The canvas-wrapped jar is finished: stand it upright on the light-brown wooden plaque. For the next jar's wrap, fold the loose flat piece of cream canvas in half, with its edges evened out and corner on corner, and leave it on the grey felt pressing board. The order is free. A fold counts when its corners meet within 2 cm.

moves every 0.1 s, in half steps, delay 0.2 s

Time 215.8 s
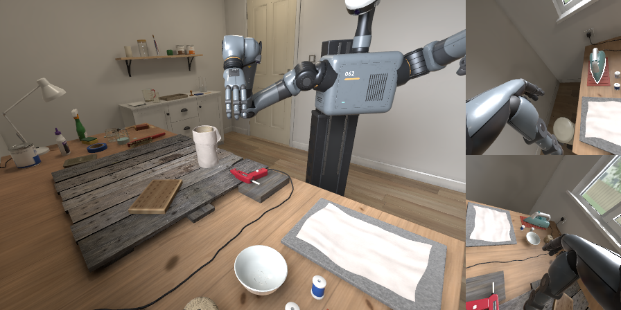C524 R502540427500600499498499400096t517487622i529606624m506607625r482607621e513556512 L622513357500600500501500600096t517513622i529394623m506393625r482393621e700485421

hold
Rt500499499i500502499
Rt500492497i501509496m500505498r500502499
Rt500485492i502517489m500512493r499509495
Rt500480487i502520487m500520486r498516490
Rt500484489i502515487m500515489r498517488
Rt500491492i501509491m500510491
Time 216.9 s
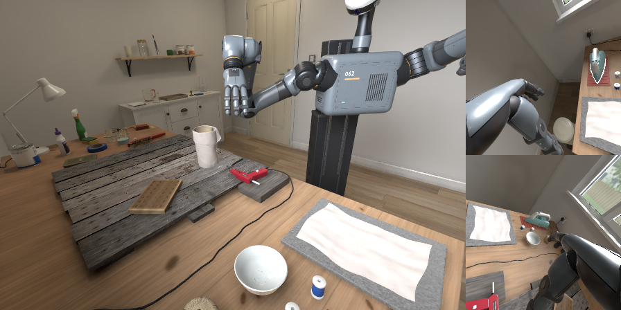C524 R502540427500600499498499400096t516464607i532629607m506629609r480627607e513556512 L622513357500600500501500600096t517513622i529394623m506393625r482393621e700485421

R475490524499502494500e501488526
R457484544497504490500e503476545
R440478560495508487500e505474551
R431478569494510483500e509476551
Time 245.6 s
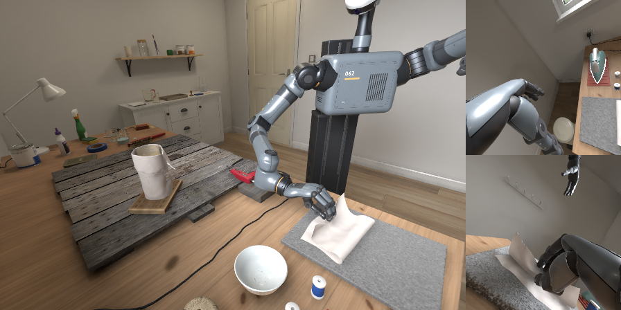C524 R563611378554570454554429455018t517528623i525562625m506561625r486564622e525576495 L622513356500600500501500600096t517513622i529394623m506393625r482393621e700485421

hold
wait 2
R500496500t500498500i500502500m500502500r500502500
R498478504500506500500t500495500i500505500m500505500r500505500
R495458508500512500500t500499500i500502500m500502500r500502500
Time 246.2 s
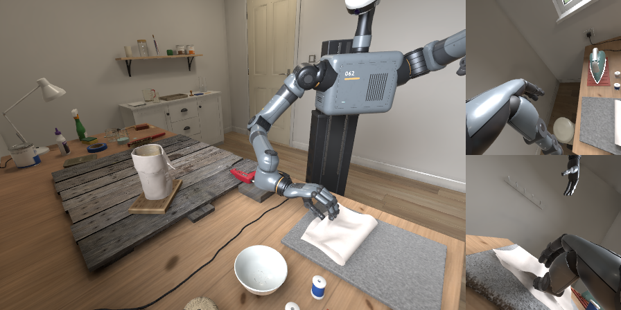C524 R563611378554570454554429455030t517523624i526570625m506570624r485570621e525576495 L622513356500600500501500600096t517513622i529394623m506393625r482393621e700485421

R495438510500516502500t500494500i501505500m500506500r500505500
R495426508502516504500t500490500i501510500m500510500r499510500e459450532
R496422504511510511500t500488500i501511500m500511500r499511500e433412509
R498426502520504518500t500492500
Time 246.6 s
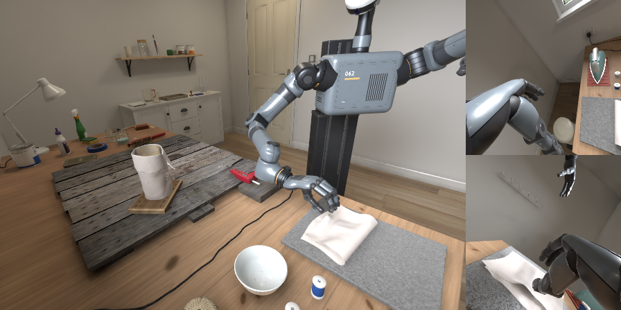C524 R562603379550571451551429451037t517520624i526574625m506574624r485574621e522572500 L622513356500600500501500600096t517513622i529394623m506393625r482393621e700485421

R500430498524500523500
R502436498524500523500
R502450498518500516500
R502468500511500509500e486426478
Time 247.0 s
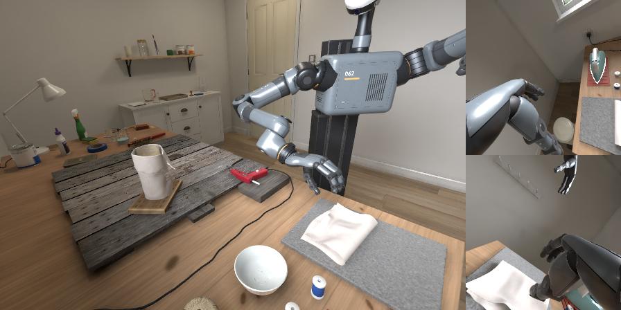C524 R562587380539582458556443440059t517509624i527584625m506585624r484585621e507548499 L621513357500600500501500600096t517513622i529394623m506393625r482393621e700485421

R500484500506500505500e493458489
Re498486496
hold
hold
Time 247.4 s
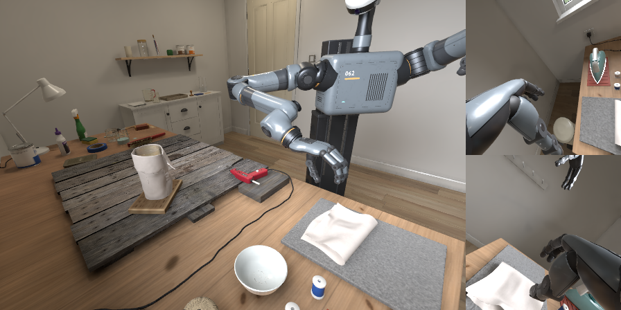C524 R562579380531589467561454435060t517509624i527585625m506585624r484585621e503530493 L622513357500600500501500600096t517513622i529394623m506393625r482393621e700485421

R503512494504500504500t500504500i500498500m500497500r500497500
R503522486511500511500t500506500i500496500m500495500r500495500
R504534476516500518500t500506500i500495500m500495500
R505546472522500522500t500505500i500495500m500495500r500495500
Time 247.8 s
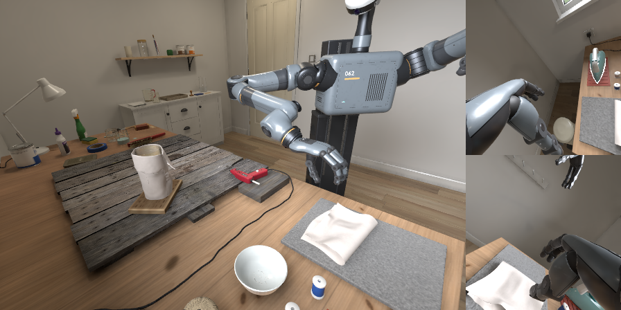C524 R562581380530590468561456434059t517509624i527584625m506584624r484584621e502530492 L622513357500600500501500600096t517513622i529394623m506393625r482393621e700485421

R507552471526500525500i500495500m500495500r500495500
R507556469526500525500t500504500i500495500m500495500r500495500
R507556473526500525500i500495500m500495500r500495500
R508556479524500525500t500504500i499494500m500495500r500495500
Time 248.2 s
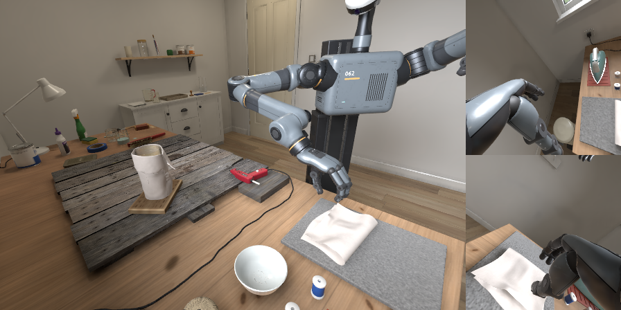C524 R563590375516597483566477429046t517516624i526578625m506577625r485578621e504532479 L622513356500600500501500600096t517513622i529394623m506393625r482393621e700485421

R506558483514500516500t500504500i499494500m500495500r500495500
R503562488t500504500i499494500m500495500r500495500
R500554496500500502500t500505500i499494500m500495500r500495500
R500540500t500505500i499494500m500495500r500495500
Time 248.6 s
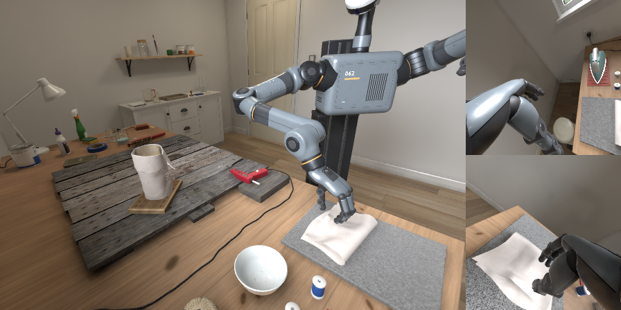C524 R564603370501600500568499427035t517520624i526571625m506571625r485571621e509542467 L622513356500600500501500600096t517513622i529394623m506393625r482393621e700485421

R500522500t500505500i499494500m500495500r500495500
Rt500505500i499494500m500495500r500495500
Rt500505500i499494500m500495500r500495500
Rt500506500i499493500m500495500r500495500
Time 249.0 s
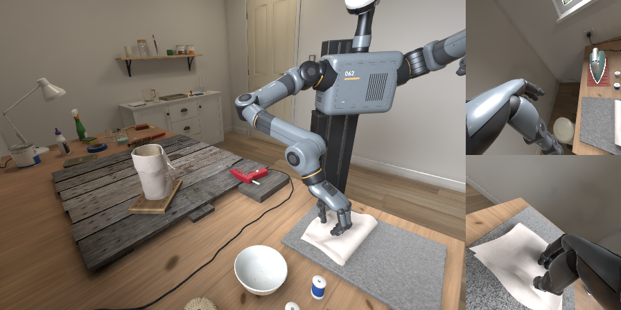C524 R564612369500600500568500427022t517526624i525563625m506565625r486565621e511547466 L621513357500600500501500600096t517513622i529394623m506393625r482393621e700485421

Rt500506500i499493500m500495500r500495500
R500500500t500506500i499493500m500495500r500495500
R500504500t500506500i499493499m500495500r500495500
R500508500t500506500i499494499m500495500r500495500
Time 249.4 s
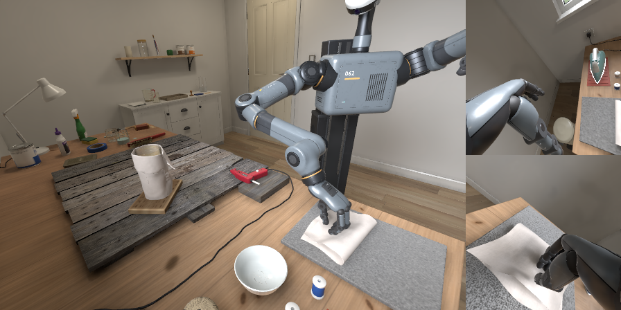C524 R564612369500600500568500427009t517532624i524556625m506559625r486559621e511547466 L622513357500600500501500600096t517513622i529394623m506393625r482393621e700485421

R500510500t500506500m500495500r500495500
R500510500t500507499m500495499r500495500
R502510502t500508499m500495499r500495500
R502510502t501505499m500499500
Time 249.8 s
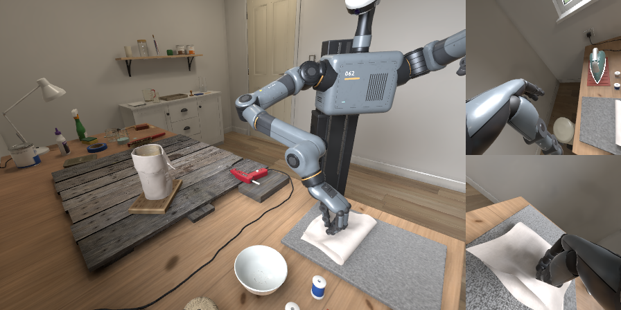C524 R563614369500600500568500427000t517538624i524550625m506552625r487553621e511547466 L622513357500600500501500600096t517513622i529394623m506393625r482393621e700485421

R500510500t501508497i500495498m500499499
R500510500t501508497m500498499
R500500500
R500498500
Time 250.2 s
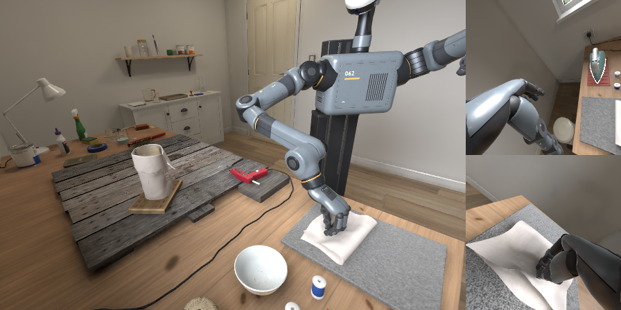C524 R564615369500600500568500427000t516540624i524551625m506550625r487548621e511548466 L622513357500600500501500600096t517513622i529394623m506393625r482393621e700485421

hold
hold
hold
hold
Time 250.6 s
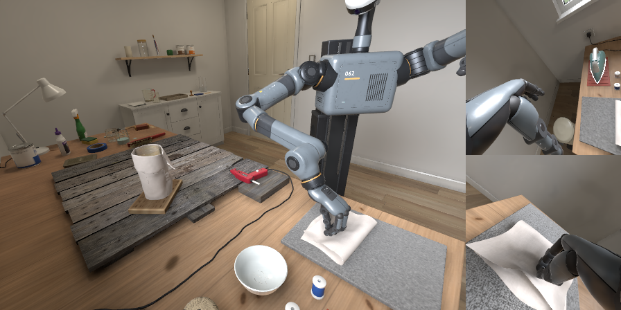C524 R564615369500600500568500427000t516541624i524551625m506550625r487548621e511548466 L622514356500600500501500600096t517513622i529394623m506393625r482393621e700485421

hold
R496502500
R490500499
R484500496
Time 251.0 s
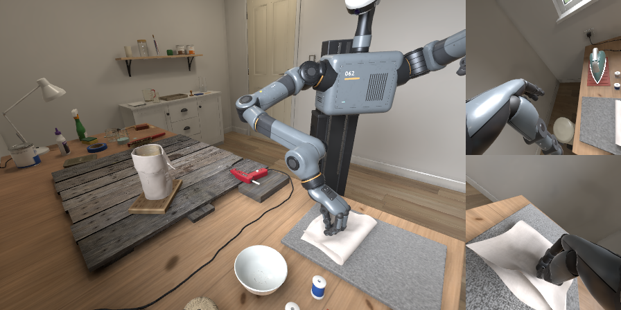C524 R564615369500600500568500427000t516541624i524551625m506550625r487548621e511548466 L622513356500600500501500600096t517513622i529394623m506393625r482393621e700485421

R484500496
R488500497
hold
hold
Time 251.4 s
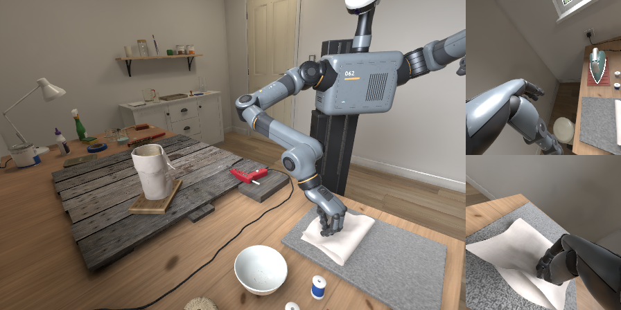C524 R561615369500600500568500427000t516541624i524551625m506550625r487548621e511548466 L622513357500600500501500600096t517513622i529394623m506393625r482393621e700485421

hold
R498484502
R496466504
R493448505
R495436508m500499499
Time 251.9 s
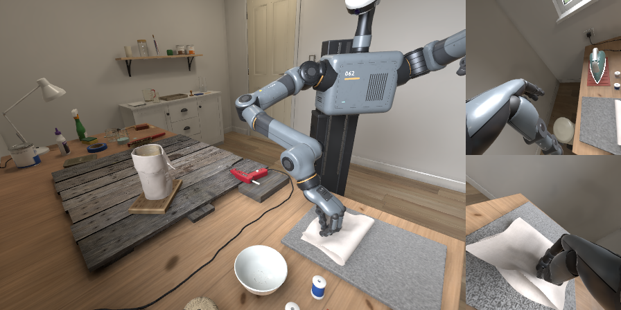C524 R560614369500600500568500427000t516541624i524551625m506550625r487548621e511547466 L622513356500600500501500600096t517513622i529394623m506393625r482393621e700485421

R495428506t501498500i500504501m500507501r499509502
R496424504t500480501i502522502m500520502r498523502
R498424502t501473500i503530500m500530502r497530500
R500428500t500472499i503526499m500527499
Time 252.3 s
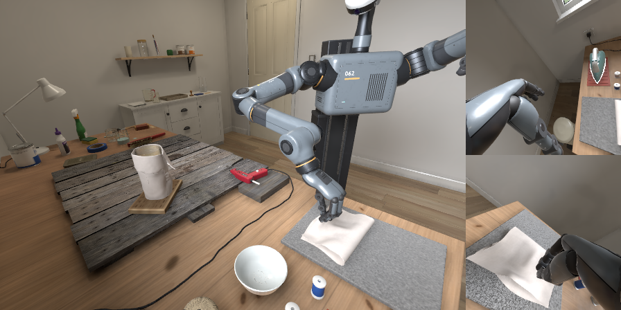C524 R559601370500600499568500427000t516541624i524552625m506551625r487550622e508540468 L622513357500600500501500600096t517513622i529394623m506393625r482393621e700485421

R500444500i502516498m500516498
R500462500502502500500r499509499
R500482498
R498494500500500500500m500501500
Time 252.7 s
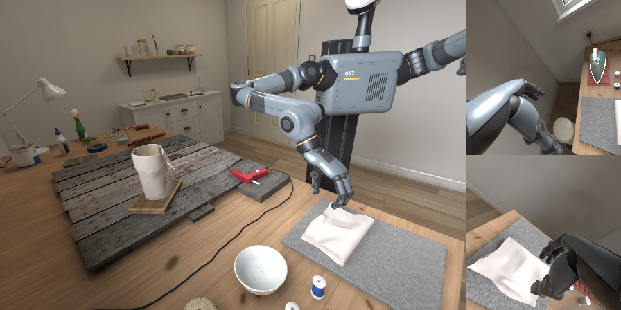C524 R559587370500600499568500427055t517511624i527582625m506583625r485579622e506533469 L622513357500600500501500600096t517513622i529394623m506393625r482393621e700485421

hold
R500500500
R504502502t500505500i500497500m500497500r500497500
R513512511t500506500i499495500m500495500r500495500
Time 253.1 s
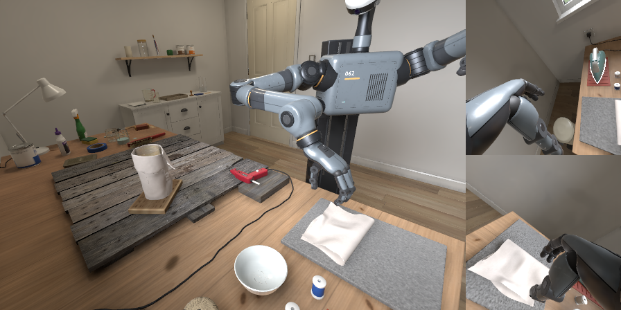C524 R558584370500600500568500427061t516508623i527585625m506585625r484585621e506532469 L622513356500600500501500600096t517513622i529394623m506393625r482393621e700485421

R526524525t500506500i499495500m500495500
R542540541t500505500i500495500m500495500r500495500
R555552552t500504500i500495500m500495500r500495500
R559560556t500504500i500495500m500495500r500495500
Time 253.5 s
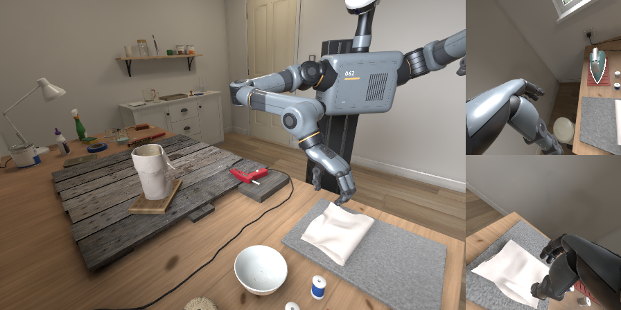C524 R561587373500600500568500427051t516513623i527581625m506581625r484581621e506533470 L622513356500600500501500600096t517513622i529394623m506393625r482393621e700485421

R555564552t500504500i500495500m500495500r500495500
R541566536i500495500m500495500r500495500
R524564521t500503500i500495500m500495500r500494500
R511556511t500503500i500495500m500495500r500494500
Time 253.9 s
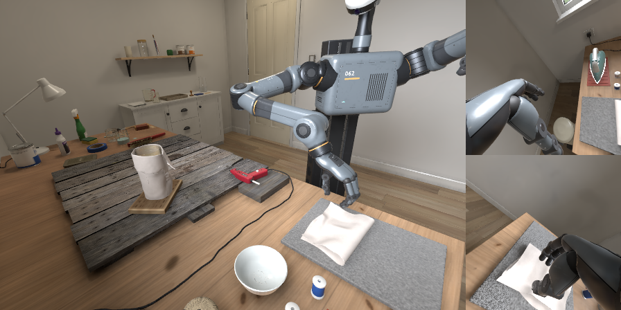C524 R573599384500600500568500426040t516518623i526575625m506574625r485575621e506538474 L622513357500600500501500600096t517513622i529394623m506393625r482393621e700485421

R504542504t500504500i500495500m500495500r501494500
R500522502t500504500i500495500m500495500r501494500
R500506500t500504500i500495500m500495500r501494500
R500500500t500504500i500495500m500495500r501494500
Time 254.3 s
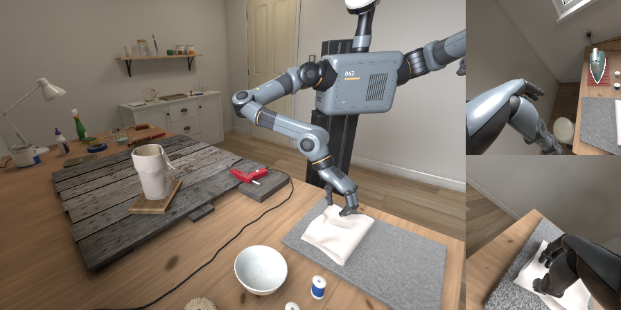C524 R576611386500600500568500426030t517522623i525568625m506568625r486568621e508546475 L622513356500600500501500600096t517513622i529394623m506393625r482393621e700485421

Rt500504500i500495500m500494500r501494500
Rt500504500i500495500m500494500r501494500
R500500500t500504500i500495500m500494500r501494500
R500504500t500505500i500495500m500494500r501494500
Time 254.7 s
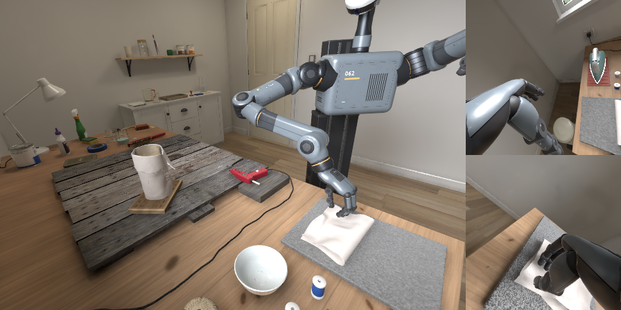C524 R576612386500600500568500426019t517526623i525562625m506562625r486560621e508546475 L622513357500600500501500600096t517513622i529394623m506393625r482393621e700485421

R500508500t500505500i500495500m500494500r500495499
R500510500t500505500i499495500m500495500
R500510500t500505500i500495500
R500510502t500505500
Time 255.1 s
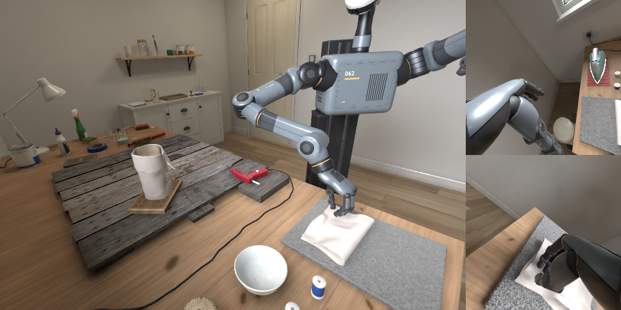C524 R576613386500600500568500426007t517532623i524556625m506554625r487553621e508547475 L622513357500600500501500600096t517513622i529394623m506393625r482393621e700485421

R502510502t500505500i500495499m500497499r500497500
R502510500t500505500i500495499m500496500r500496500
R500510500t500505500
R500500500t500506500m500498500
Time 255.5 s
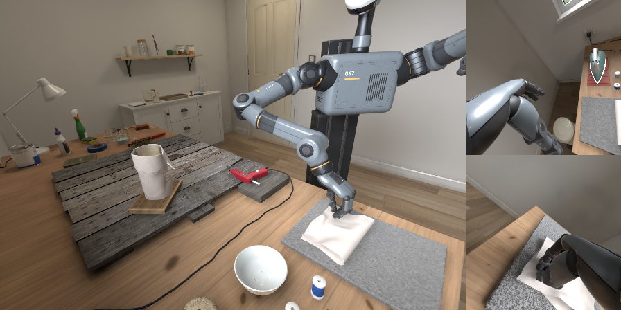C524 R576615387500600500568500426000t517538624i524551625m506550625r487551621e508548475 L622513356500600500501500600096t517513622i529394623m506393625r482393621e700485421

Rt500508499
Rt501506499
Rt501508498i500496499m500498499
Rt501508497i500495498
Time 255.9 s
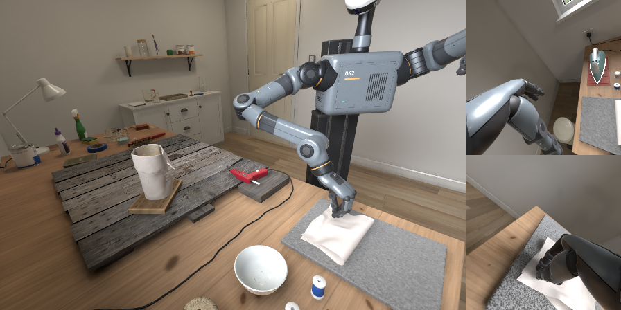C524 R576616387500600500568500426000t516539625i524550625m506548625r487548621e509548475 L622513357500600500501500600096t517513622i529394623m506393625r482393621e700485421

hold
Rt501509497
hold
R505500492
R510500485500498498500
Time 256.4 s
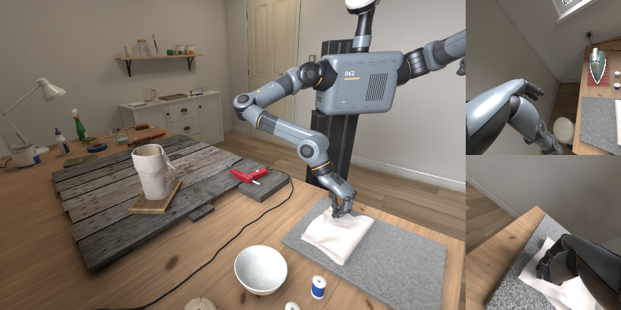C524 R576616386500600500568500426000t516540624i524550625m506548625r487548621e509548475 L622513357500600500501500600096t517513622i529394623m506393625r482393621e700485421

R509500487
hold
hold
hold
